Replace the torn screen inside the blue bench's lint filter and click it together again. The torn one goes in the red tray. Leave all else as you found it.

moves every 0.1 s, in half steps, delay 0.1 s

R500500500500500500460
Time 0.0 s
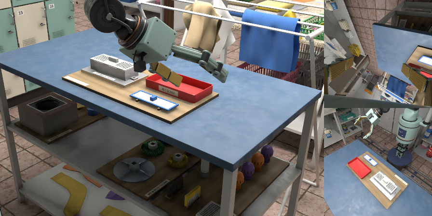C527 R527614513573563527441539571176e454443479

R493500509492494497460
R483500526482484494460
R471502547471472493460
R462502558463464490460
R455502566459460488460
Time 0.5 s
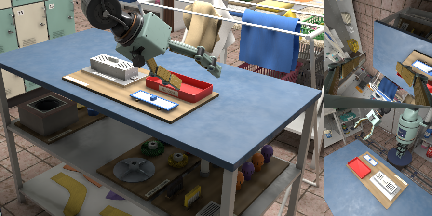C527 R524614518572564527434549557143e451443482

R455502568457458488460
R455502570459458490460
R455500570461458490466
R455500570461458488500
R457502568463456488500
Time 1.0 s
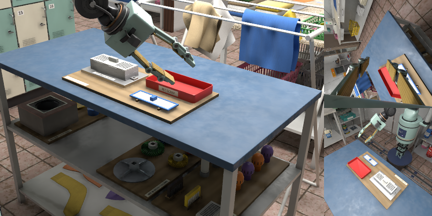C527 R510614539569567528430571500066e439443491

R457502568463456490500
R457502568463456490500
R455502570465456490500
R455502568467456491500
R455500568469456489500
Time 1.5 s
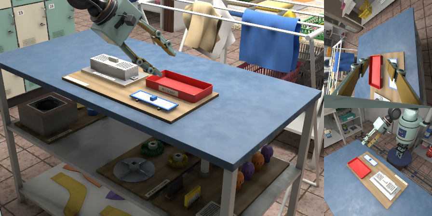C527 R498615558564571530449569449066e428443498

R457500570469456489500
R457502570469456491500
R457500568471456491500
R455500568473456491500
R455502568473454489500
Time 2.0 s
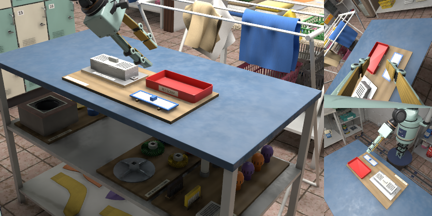C527 R486616576559574533483551415066e420445504

R455502570475454489500
R455502570475454491500
R457500568475454489500
R457500568477454490500
R455502570479454490500
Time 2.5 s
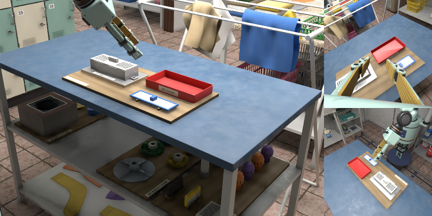C527 R474616595552577536526526407066e414447510

R457502570481454490500
R457506570481454490500
R457510568481452490500
R455512572485456490500
R454516574491466493500
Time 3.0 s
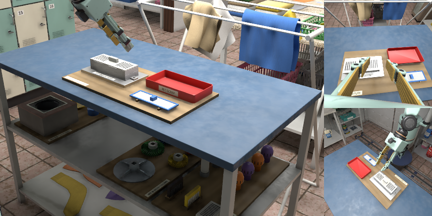C527 R462618612545580540561505421066e409451516

R455520572496476496500
R459520564502486498500
R467516551506492501500
R478512538
R490506519
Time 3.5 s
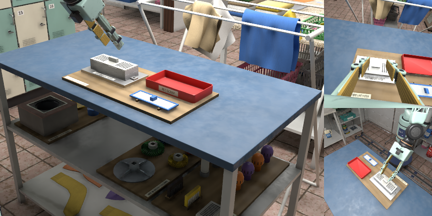C527 R450624631540580545576499435066e405459525

R497502508502498502500
hold
hold
hold
R500498500
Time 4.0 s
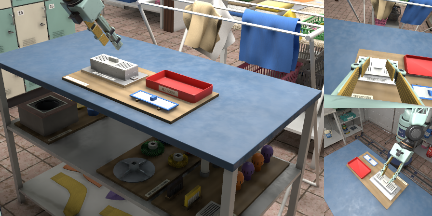C527 R450624632539580546576500435066e405460527

hold
hold
R502504500
R508518499
R512536497
R508548499
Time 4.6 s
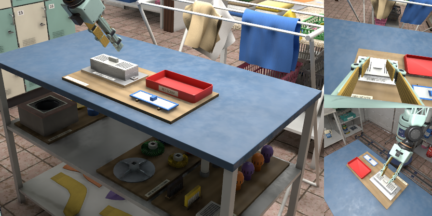C527 R450626632539580546576500435066e405461528

R502550498
R500540500500500498500
R500526500
R500512500
hold
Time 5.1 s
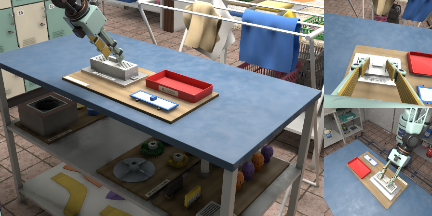C527 R451637632539580546576500435066e407468534

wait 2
R500500500500500500460
R500500500500500500460
R500500500500500500460
R500500500500500500460
R500500500500500500460
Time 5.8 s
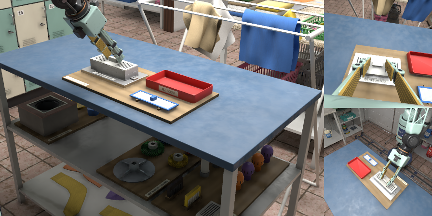C527 R451637632539580546576500435053e407468534

R500500500500500500490
R500500500500500500490
R500500500500500500490
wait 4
R500490500
R500478500
R502460502
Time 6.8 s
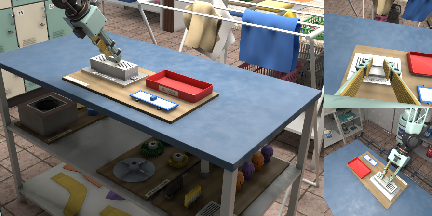C527 R451637632539580546576500435042e407468534

R507454507
R529470531
R548480559
R561490574
R564494579
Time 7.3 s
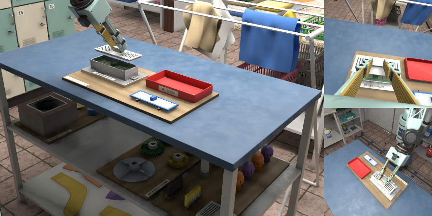C527 R456628637539580545576499435042e409466532

R566496579
R566502579
R565518577
R559540568
R545566555
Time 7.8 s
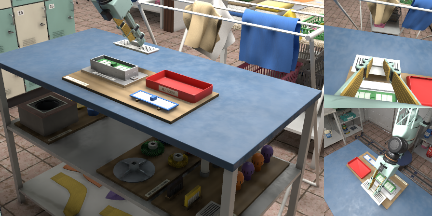C527 R474630659538581544576499435042e419479540

R530580537
R516576520
R507562507
R502540502
R498528500
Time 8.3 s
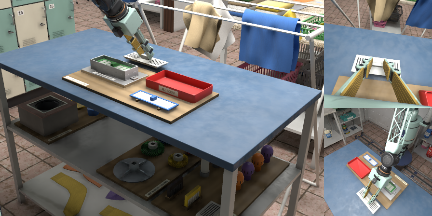C527 R481648668539580546576500435042e425496550

hold
R498502498
hold
hold
R500500500500500500519
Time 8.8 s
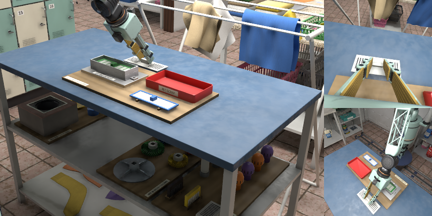C527 R481652668539580546576500435042e425498551

hold
hold
hold
hold
hold
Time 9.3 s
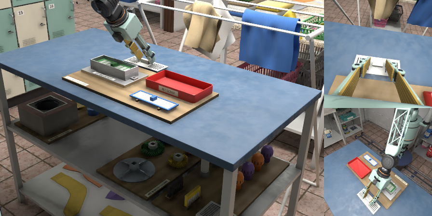C527 R481652668539580546576500435062e425498551

R500496500
R500472500
R498442496
R487418485
R475416469498500502500
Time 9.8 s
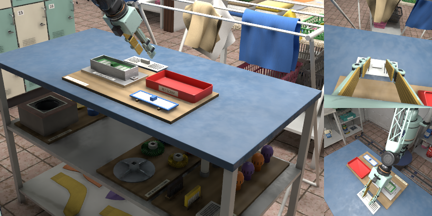C527 R481643667539579546576500435062e424494549

R459434452
R446458434496500502500
R437482423496500504500
R434496419
R432506419496502502500
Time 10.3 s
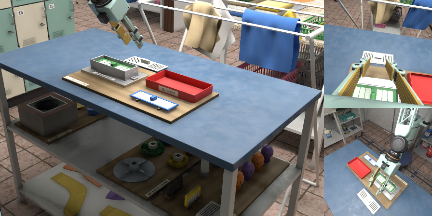C527 R468630652538580546577501436062e417475538

R434516419494502501500
R441528426
R452542437
R470550461
R488546481
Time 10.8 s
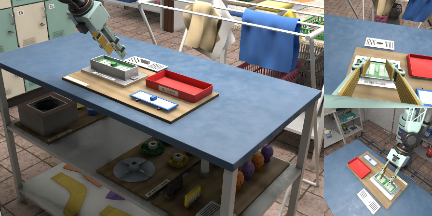C527 R453634635538581545577500436062e408467533

R499536492
R500524496
hold
R500504500
hold
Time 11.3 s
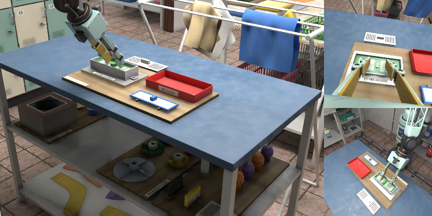C527 R452642632538582544576500435062e408471537

hold
R500500500500500502460
R500500500500500500460
R500500500500500500460
R500500500500500500460
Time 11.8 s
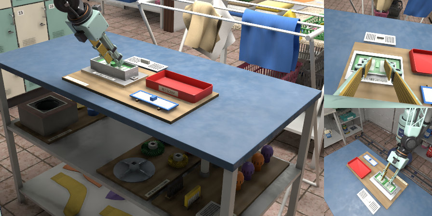C527 R452642632537582544576500435043e408471537

R502498500500500500464
R500500500
hold
hold
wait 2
R500486500
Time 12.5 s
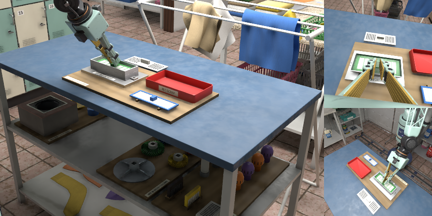C527 R452642632537582544576500435012e409471537

R500468500
R496450496
R491446489
R470458463
R448478437
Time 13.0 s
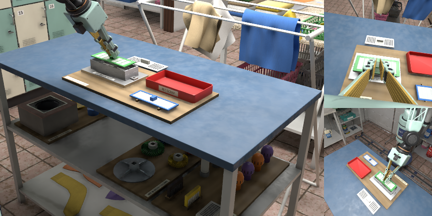C527 R451633631537582544576500436012e407464531

R437504425
R439526430
R453560445
R470582461
R486584480
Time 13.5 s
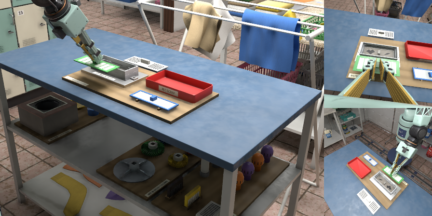C527 R437633616537581545577501436012e398460528

R493564491
R496542496
R498526498
hold
R500502500
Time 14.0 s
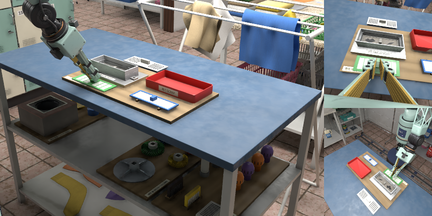C527 R434651611537582544576500435012e398470537

hold
hold
R500500500500500500523
hold
hold
hold
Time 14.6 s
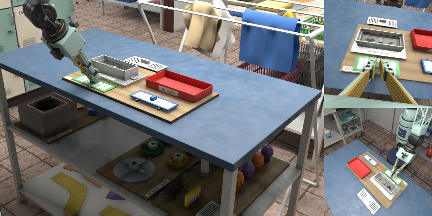C527 R434651611537582544576500435015e398470537

hold
hold
R500496500
R500472500
R502446502
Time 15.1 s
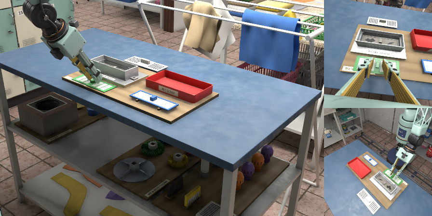C527 R434650611537582544576500435036e398470537

R509422511
R522418524500500500500
R538434544
R552460563
R561492572502500498500
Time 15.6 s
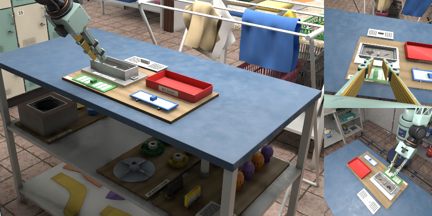C527 R440632619537582544576500435036e400459526

R559514570
R545542553
R527562533
R513554515
R503540506
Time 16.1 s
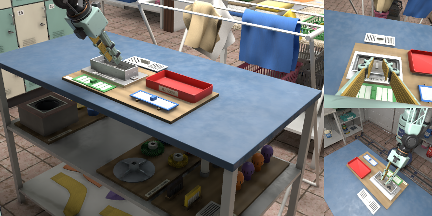C527 R452641632537582544576500435036e408469535

R498528500
R498520500
hold
hold
R500500500
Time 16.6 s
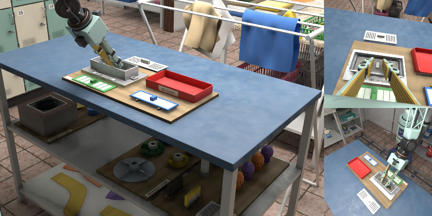C527 R452646633538581545576500435036e409474539

hold
R500502500500500500464
hold
R500500500
hold
hold
